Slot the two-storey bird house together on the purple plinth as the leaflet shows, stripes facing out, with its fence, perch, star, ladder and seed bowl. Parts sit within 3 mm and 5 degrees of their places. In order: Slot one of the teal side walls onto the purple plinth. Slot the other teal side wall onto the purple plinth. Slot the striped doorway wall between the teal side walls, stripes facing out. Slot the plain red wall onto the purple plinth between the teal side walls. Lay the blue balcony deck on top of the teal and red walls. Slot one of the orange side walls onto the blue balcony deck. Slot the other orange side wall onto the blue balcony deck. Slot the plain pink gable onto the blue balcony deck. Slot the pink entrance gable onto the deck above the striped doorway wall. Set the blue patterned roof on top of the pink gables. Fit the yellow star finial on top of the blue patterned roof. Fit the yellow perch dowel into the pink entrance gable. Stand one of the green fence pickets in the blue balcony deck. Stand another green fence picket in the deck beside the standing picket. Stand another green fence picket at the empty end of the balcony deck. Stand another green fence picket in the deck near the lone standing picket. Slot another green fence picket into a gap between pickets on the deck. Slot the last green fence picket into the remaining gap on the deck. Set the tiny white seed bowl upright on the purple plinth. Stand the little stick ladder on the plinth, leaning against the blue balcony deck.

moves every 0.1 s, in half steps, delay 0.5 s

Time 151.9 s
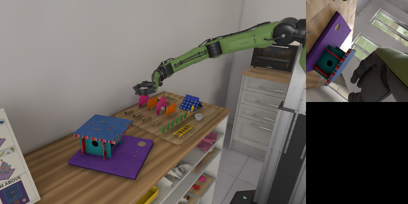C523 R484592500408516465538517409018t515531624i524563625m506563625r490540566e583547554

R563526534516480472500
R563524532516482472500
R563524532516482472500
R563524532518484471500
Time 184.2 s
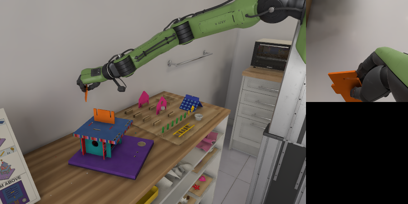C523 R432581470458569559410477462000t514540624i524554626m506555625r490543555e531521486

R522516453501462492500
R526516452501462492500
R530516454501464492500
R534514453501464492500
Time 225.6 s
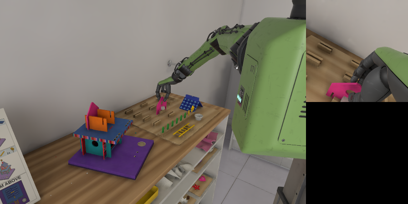C523 R516616535489599492421496561017t515531624i523562625m506562625r490540566e571528475

Rt500501500i500497500m500498500
Rt501504499i499498499m500498499
Rt501509497i499497498m499497498r500500497
Rt501513495i499496497m499496497
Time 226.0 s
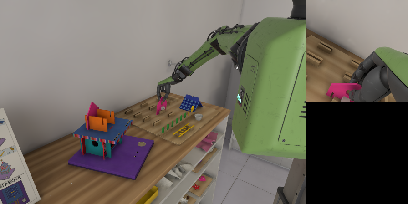C523 R516616535489599492421496561004t515536624i524556626m507556625r490540566e571528475

Rt501511496r500500497
Rt501511496i499494498m500494497r500500497
hold
Rr500500497
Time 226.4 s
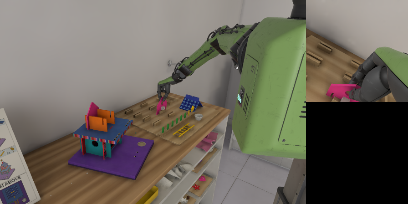C523 R516616535489599492421496561001t515537625i523553626m507553626r490540566e571528475

Rr500501497
R500496500
R500484500i498494498r500501498e498482500
R500468498e498466500
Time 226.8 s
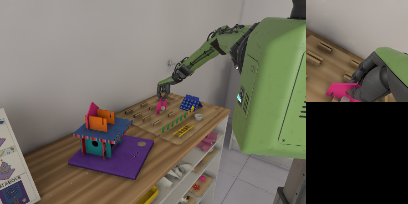C523 R516616535489599492421496561000t515539624i524554625m506554625r490540561e571528475

R499454496r500501498e498454500
R501444496e496452501
R502446498e496452501
R502452498502502500500e498454500
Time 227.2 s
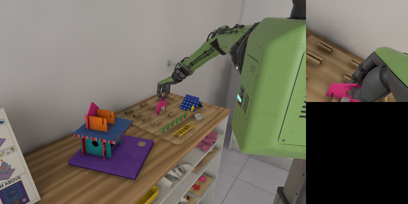C523 R516616535489599492421496561000t515539624i524553625m507553625r490541558e571528475

R502452498e498454500
R501450496e498454500
R501450496e498454500
R501454496e500456500
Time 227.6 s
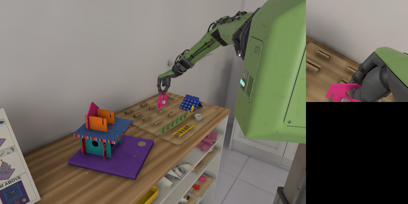C523 R516606535489599491421496561000t515539624i523553626m507553625r490542556e571519475

R501464496e504458499
R501480496e504474499
hold
hold
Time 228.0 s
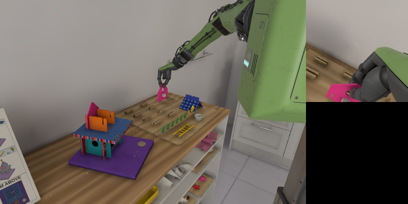C523 R516596536489599491421496561000t515539624i523553626m507553625r490542556e570509475

hold
hold
R496498497
R476496485498498500500
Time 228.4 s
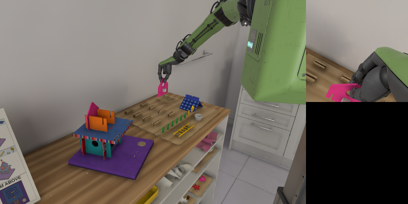C523 R516589535489599493422496562000t515539624i523553626m507553625r490542556e571501475

R452492472496496503500
R428486459497494504500
R414482447497492506500
R411480437495492507500
